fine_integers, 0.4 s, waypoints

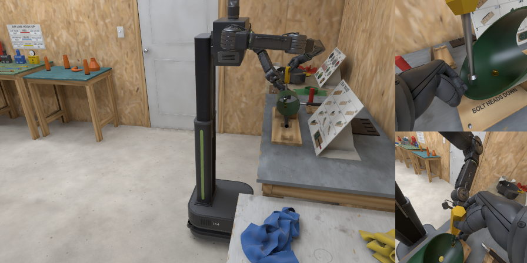R 379 136 1157, -50 -19 -85, -37 93 1, 11, tips 11 26 103, 13 61 104, 5 38 52, -9 36 47, -19 36 42. L 378 158 949, 1 -50 -86, -100 3 -3, 0, tips 17 -37 68, 16 -33 101, 5 -36 63, -9 -34 55, -19 -32 50. Base. Camera 270 -1672 1595, -23 87 -43, 97 24 -3
37929,13570,115675,4953,-25397,1297,1099,1124,2568,10331,1322,6081,10443,542,3772,5230,-884,3629,4653,-1853,3553,4230,37828,15824,94886,18987,-19668,5402,0,1736,-3735,6778,1576,-3323,10136,485,-3615,6266,-864,-3393,5532,-1905,-3217,5047,0,0,0

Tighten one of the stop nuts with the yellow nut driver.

37932,13572,115248,4950,-25401,1297,0,1852,6194,8213,2067,1690,7939,540,3774,5223,-901,3649,4626,-1822,3551,4230,37826,15801,94704,18994,-19672,5393,0,1734,-3746,6783,1474,-3755,10326,488,-3576,6312,-865,-3394,5523,-1903,-3218,5040,-12,0,1
